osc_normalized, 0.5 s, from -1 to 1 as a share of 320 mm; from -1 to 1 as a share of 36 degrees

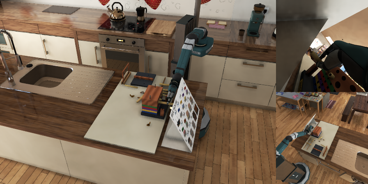R 164 -860 122, 0 -72 -69, 18 -68 71, 4, tips 16 33 124, 16 59 126, 7 45 63. Base. Camera 728 -2128 1227, -43 68 -59, 85 53 -2

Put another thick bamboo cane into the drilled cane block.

[-0.101, -0.035, -0.002, -0.005, 0.008, -0.053, 1.00, 0.000, 0.000, 0.000, 0.000, 0.000, 0.000, 0.000, 0.000, 0.000, 0.000, 0.000, 0.000]
